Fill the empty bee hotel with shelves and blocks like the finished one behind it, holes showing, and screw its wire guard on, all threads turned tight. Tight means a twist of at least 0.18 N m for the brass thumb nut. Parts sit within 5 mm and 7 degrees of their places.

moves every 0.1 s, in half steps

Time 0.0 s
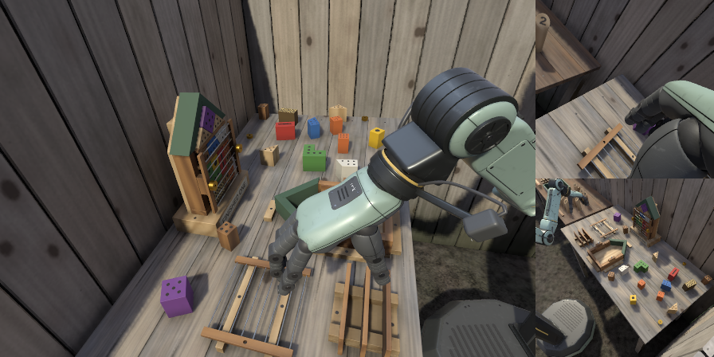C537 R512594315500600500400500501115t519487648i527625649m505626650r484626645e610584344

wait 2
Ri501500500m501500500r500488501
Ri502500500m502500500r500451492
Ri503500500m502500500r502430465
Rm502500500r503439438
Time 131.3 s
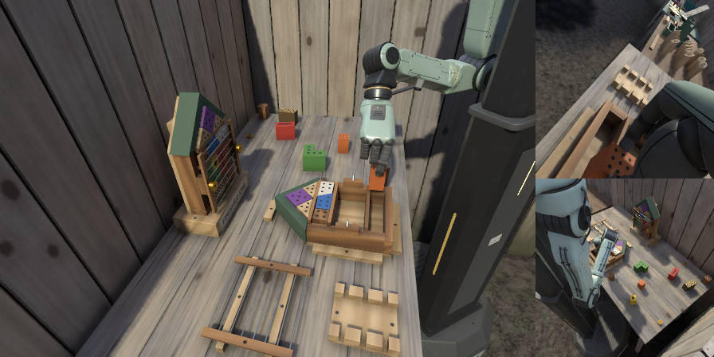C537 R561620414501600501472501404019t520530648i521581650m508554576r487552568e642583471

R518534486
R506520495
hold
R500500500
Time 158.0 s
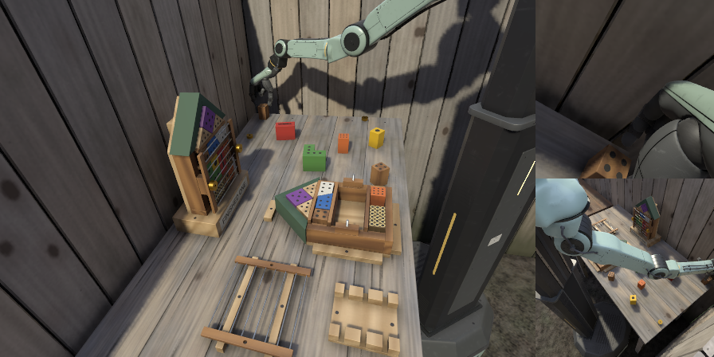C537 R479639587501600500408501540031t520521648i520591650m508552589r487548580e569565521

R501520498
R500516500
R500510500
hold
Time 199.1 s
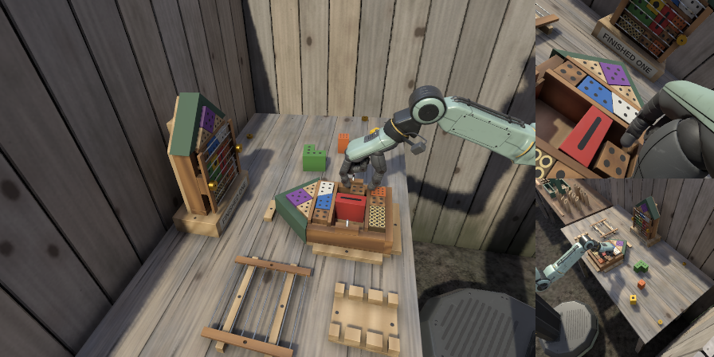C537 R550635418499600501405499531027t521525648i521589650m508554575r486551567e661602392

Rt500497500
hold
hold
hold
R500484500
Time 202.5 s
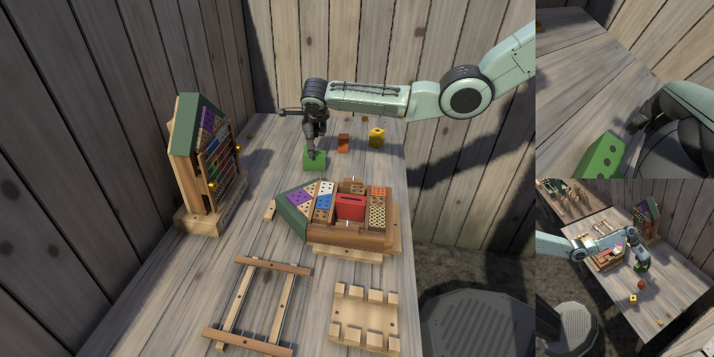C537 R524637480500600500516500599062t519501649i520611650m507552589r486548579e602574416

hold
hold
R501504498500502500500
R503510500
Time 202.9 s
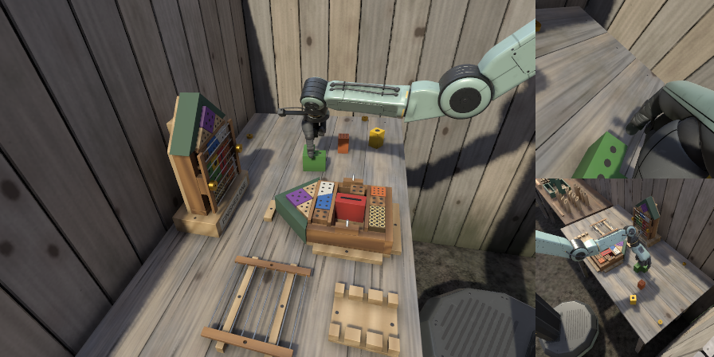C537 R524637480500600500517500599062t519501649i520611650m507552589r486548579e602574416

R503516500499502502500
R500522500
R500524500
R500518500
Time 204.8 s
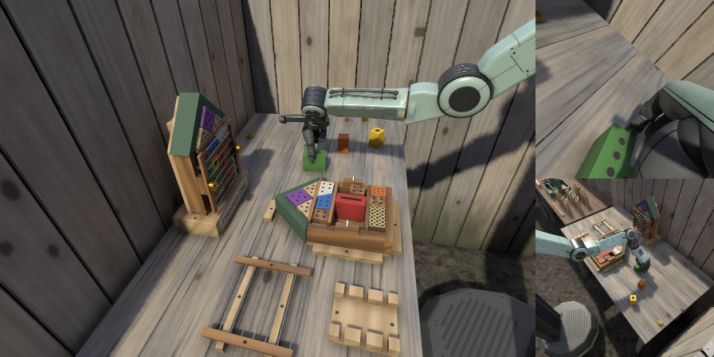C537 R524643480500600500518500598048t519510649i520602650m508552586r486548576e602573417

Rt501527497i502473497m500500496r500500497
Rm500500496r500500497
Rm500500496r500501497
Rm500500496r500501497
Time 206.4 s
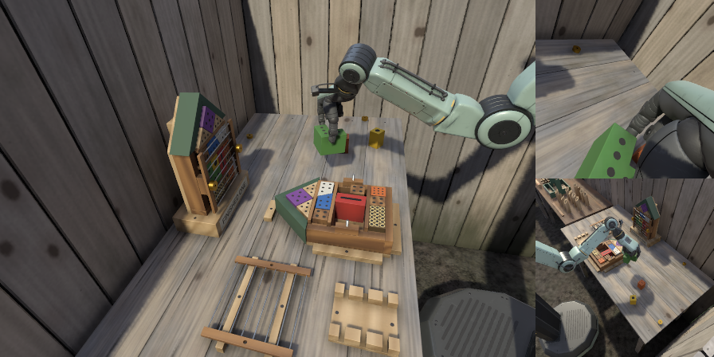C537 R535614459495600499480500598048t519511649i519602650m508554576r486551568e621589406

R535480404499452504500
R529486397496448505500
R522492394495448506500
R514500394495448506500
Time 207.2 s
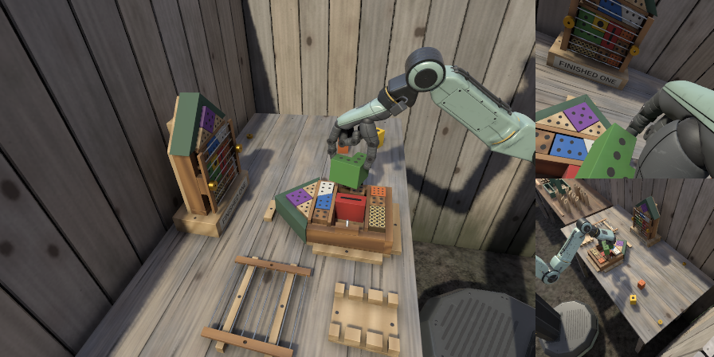C537 R541612415492599490420500559048t519511649i519602650m508554576r486551568e646600394

R483518395493452502500
R481524411493458502500
R482528434493468502500
R489530462496482502500
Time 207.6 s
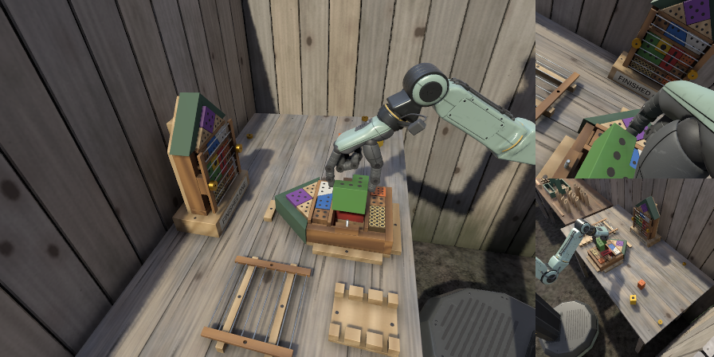C537 R538617395495599484405500531048t519511649i519602650m508554576r486551568e647600392

R495524484
R498512493497498500500
hold
hold
hold
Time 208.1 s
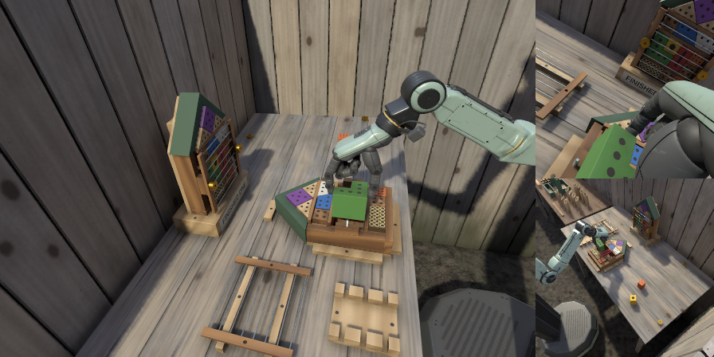C537 R537620394495598483404500529048t519511649i519602650m508554576r486551568e648600392

R500502500
R501504498
R501506498
R501506498
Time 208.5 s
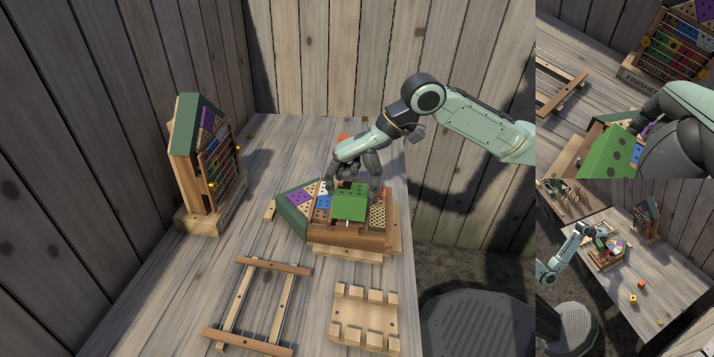C537 R538621393495598483404500529048t519511649i519602650m508554576r486551568e649600392

R500506500
R500506500
R500508500
R500508500
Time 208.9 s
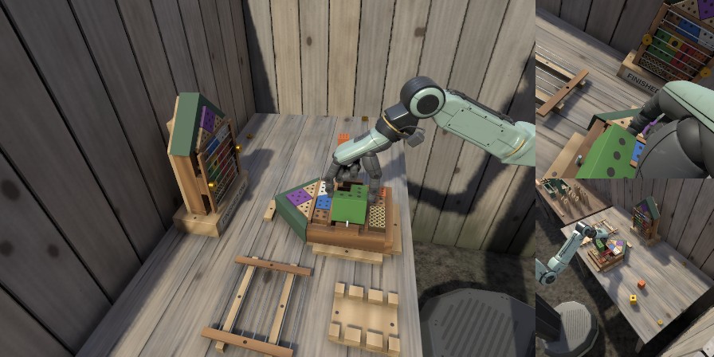C537 R537623393495598483404500529048t519511649i519602650m508554576r486551568e649601392

R500504503
R502500507
R502498507
R502498507
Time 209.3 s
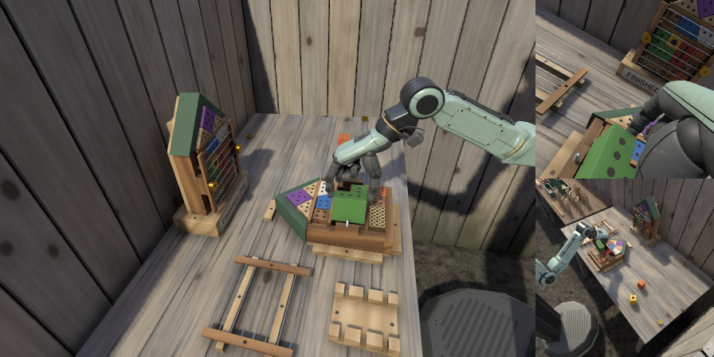C537 R538623394495598483404500529048t519511649i519602650m508554576r486551568e650601392

R504498508
R504500508
R500502503506500499500
R498502493510500497500
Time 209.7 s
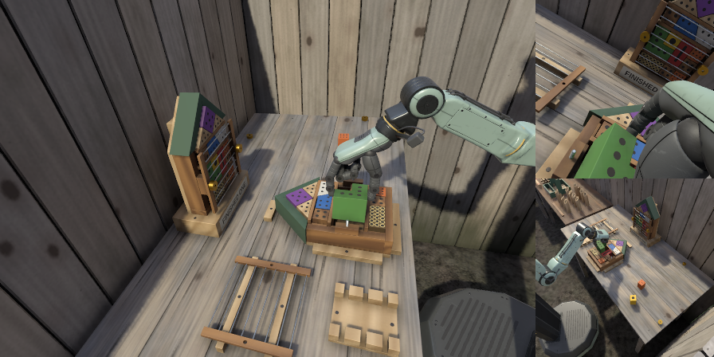C537 R538624395496599485404500529048t519511649i519602650m508554576r486551568e650601392

R496504489514500495500
R495504486515500496500
R497504488515500496500
R498506489514500495500
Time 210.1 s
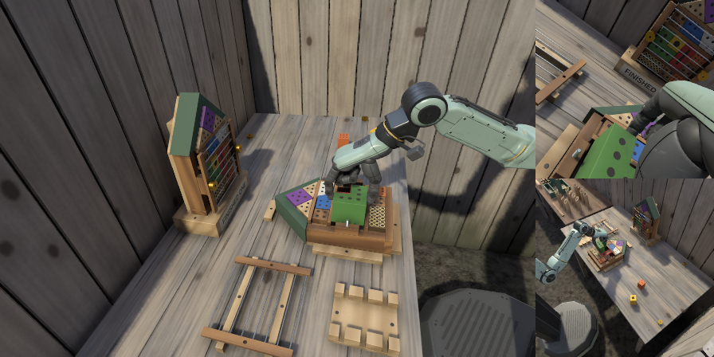C537 R537625393499600496404500529048t519511649i519602650m508554576r486551568e648600390

R499508494508500496500
R500510497
R500510500
R500510500
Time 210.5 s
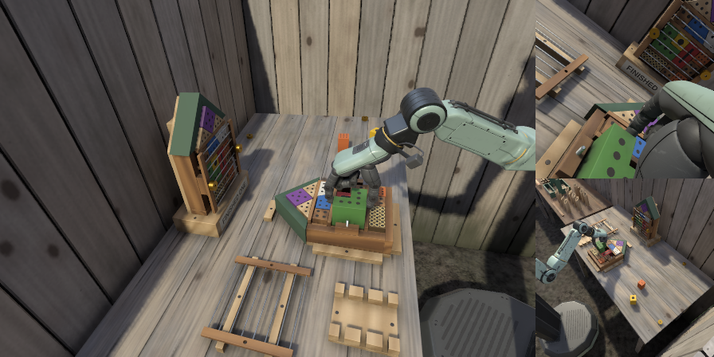C537 R537627393500600499404500529048t519511649i519602650m508554576r486551568e648600390

R500510500
R500508500
R500506500
hold
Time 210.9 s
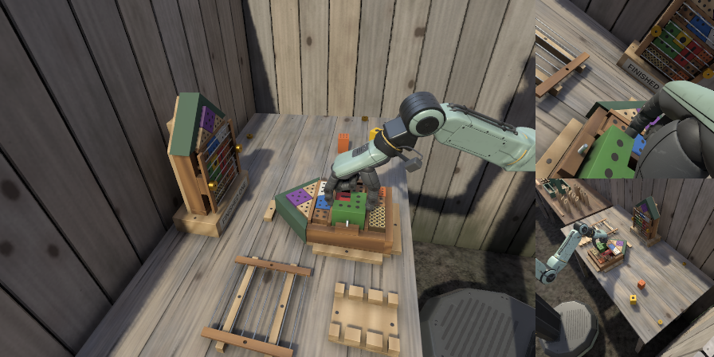C537 R537629393500600499404500529048t519511649i519602650m508554576r486551568e649600390

hold
R502500501
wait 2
R501512498
R501524498
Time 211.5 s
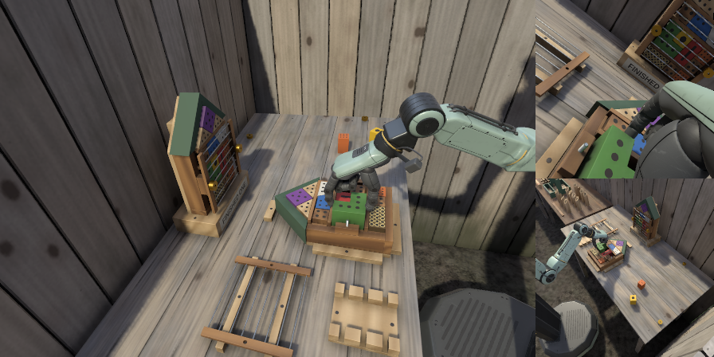C537 R537630393500600499404500529048t519511649i519602650m508554576r486551568e649601390

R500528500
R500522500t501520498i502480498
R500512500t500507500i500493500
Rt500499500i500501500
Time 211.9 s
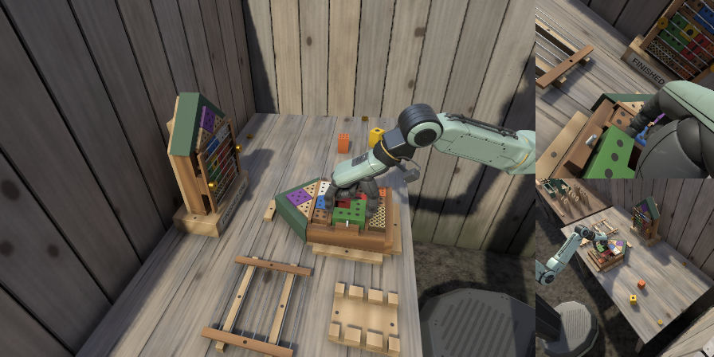C537 R537635393500600499404500529049t519510649i520602650m508554576r486551568e651601390

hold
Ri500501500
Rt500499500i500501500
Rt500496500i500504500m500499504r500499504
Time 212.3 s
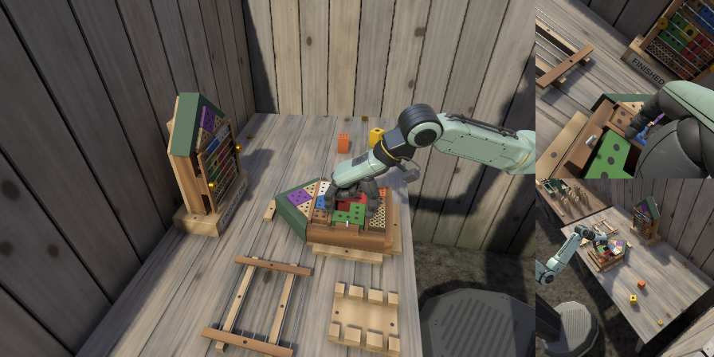C537 R537635393500600499404500529051t519509649i519604650m508554576r486551568e651601390

Rt500495500i500505500m500500507r500499506
Rm500500507r500499506
Rm500500507r500499506
Rm500499506r500499506
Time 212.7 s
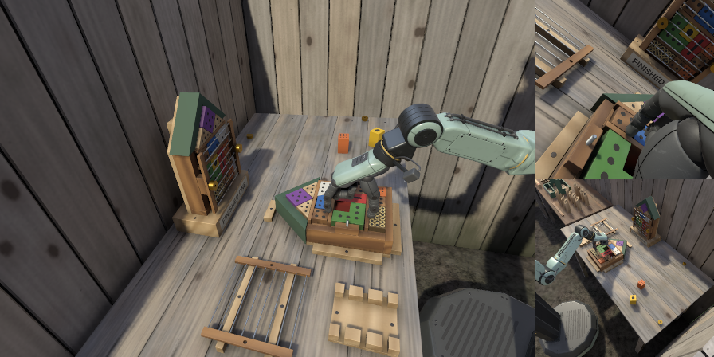C537 R537635393500600499404500529057t519504649i519609650m508553584r486550575e651601390

Rm500499505r500499505
Rm500500503r500499503
Rm500500502
hold
hold
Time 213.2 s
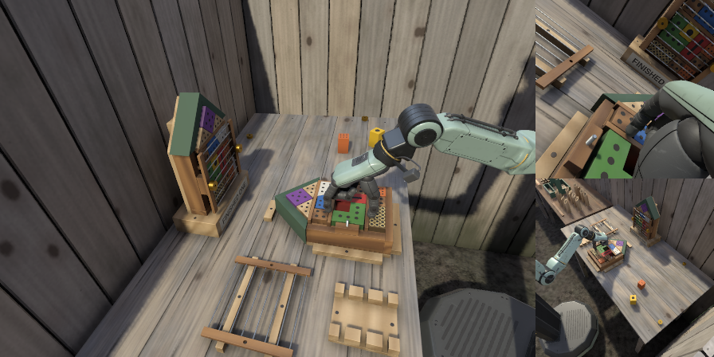C537 R537635393500600499404500529057t519504649i519609650m508552590r486548580e651601390

R500490500e500490500
R500474500e500474500
R500458500e500462500
R500450500e498458499
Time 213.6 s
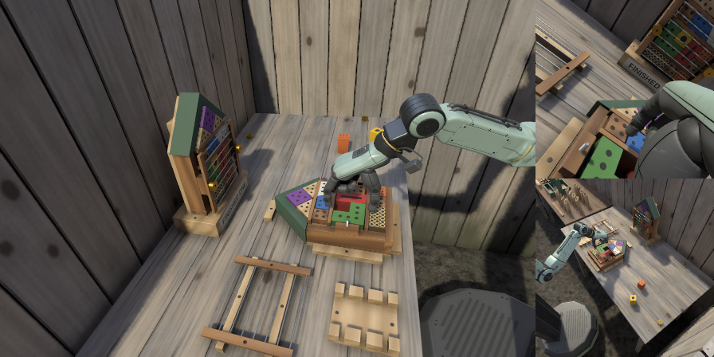C537 R537628393500600499404500529057t519504649i519609650m508552590r486548580e651596390

R500450500e497458500
R500458500e500460500
R500462500e500460500
R500468500e503460500
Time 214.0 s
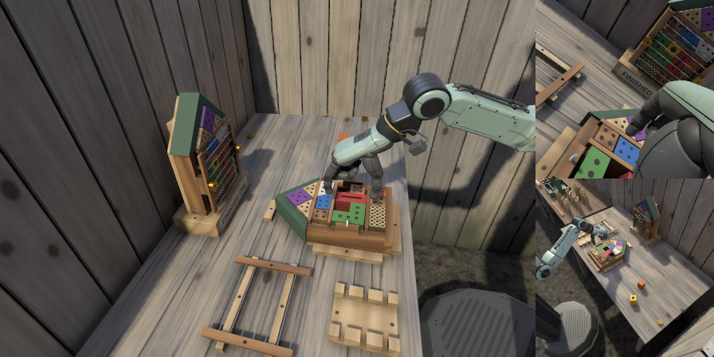C537 R537619393500600499404500529057t519504649i519609650m508552590r486548580e650587390

R500482500e503470500
hold
R500500500
hold
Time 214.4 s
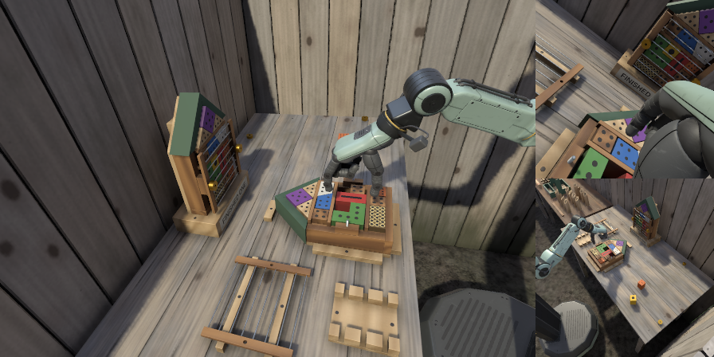C537 R537618393500600499404500529057t519504649i519609650m508552590r486548580e651583390

hold
R502502517
R507504538t500503500i500496500
R513508562t500507500i500493500
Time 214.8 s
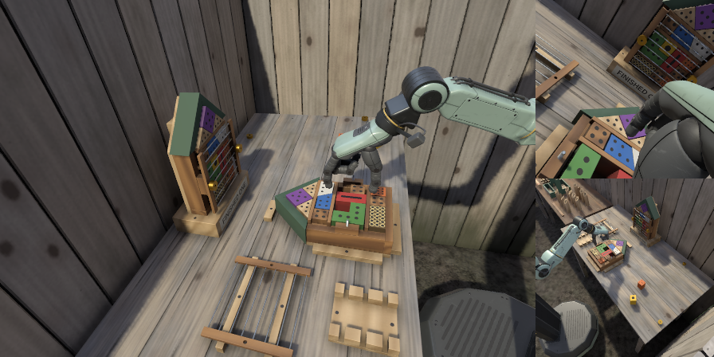C537 R538618398500600499404500529055t519505649i519607650m508552590r486548580e651583390

R518510583500498500500t500510500i500490500
R521514603t500511500i500489500
R523516617502498501500t500510500i500490500
R522518621502498501500t500503500i500495500
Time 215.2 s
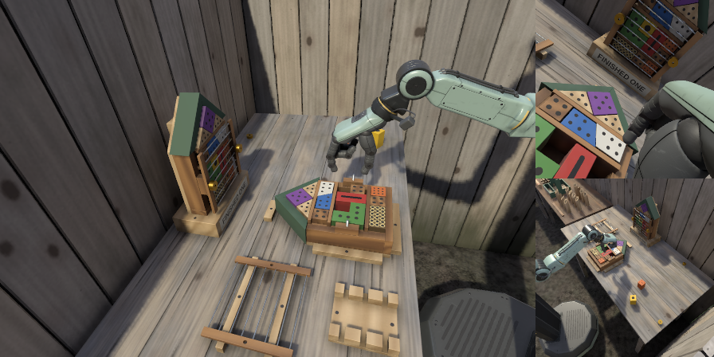C537 R542622422500600499404500527036t519518649i519594650m508552590r486548580e653583394

R524518622501498498500t500502500i500496500
R522516624503498500500t500498500i500499500
R522516621502496501500t501505499i501493499m500500499r500500499
R522516621t500501500i500499500m499500500r501500500
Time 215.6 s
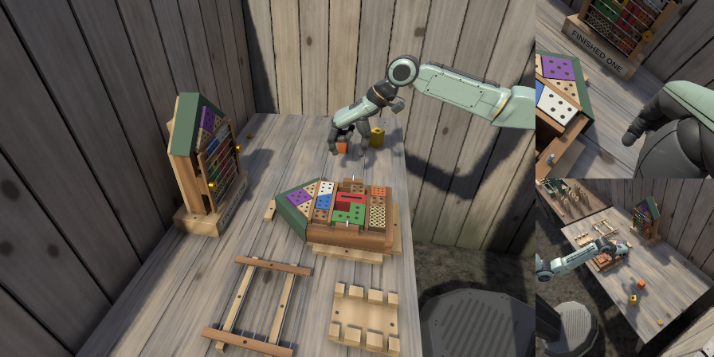C537 R547626449499600498403500525032t520519649i520589650m508552589r486548579e650583400

R524516622503498500500t500502500i500498500m499500500r501500500
R524518622503498500500t500501500i500503500m500500501r500500501
R522518621503498500500t500501500
R523518620
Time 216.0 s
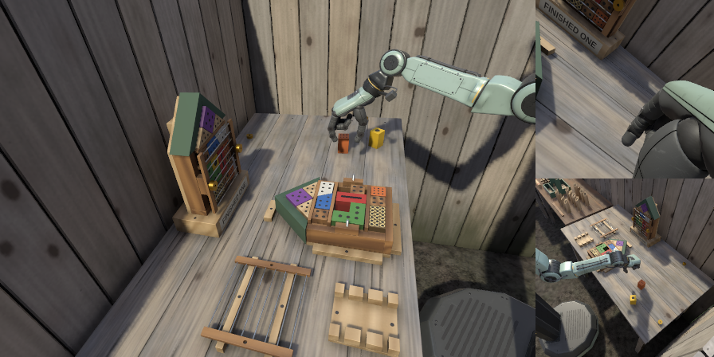C537 R551629472499600499403500523032t519520649i520591650m508552590r487548580e644579412

R523520617501498498500
R521520606
R517520588502498501500
R511520556
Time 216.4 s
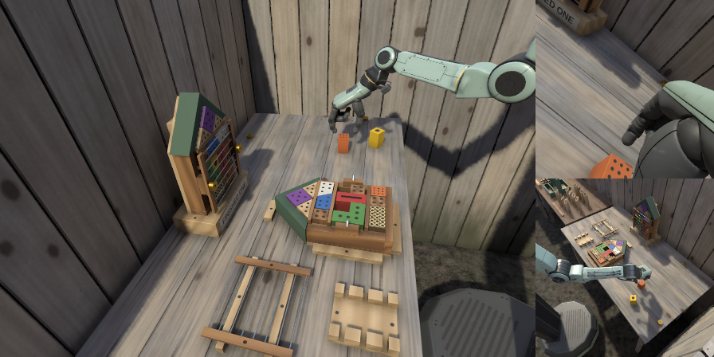C537 R556634497500600499402500521033t519520649i520592650m508552590r487548580e639573427

R506518529503500500500
R502512511
hold
hold
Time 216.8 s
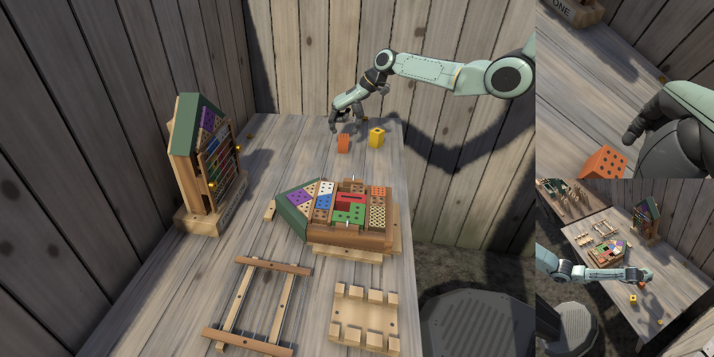C537 R556637500500600500402500521033t519520649i520592650m508552590r487548580e638572430

hold
R498506499
R496512499500498500500
R496518499
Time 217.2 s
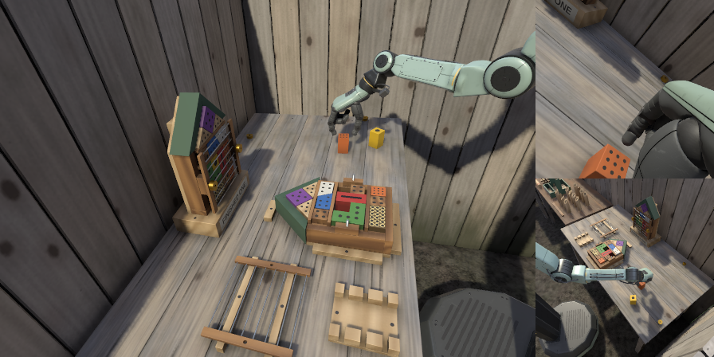C537 R555638500500600500402500520033t519520649i520592650m508552590r487548580e638571430

R497522500
R500522500
R500516500
R500508500
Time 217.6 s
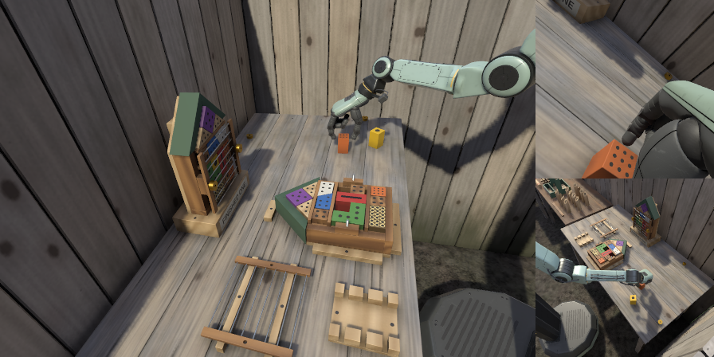C537 R555642500500600500402500520033t519520649i520592650m508552590r487548580e637571431

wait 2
Rt500502500i499499500
Rt500505500i499496500
hold
Rt500504500i500496500
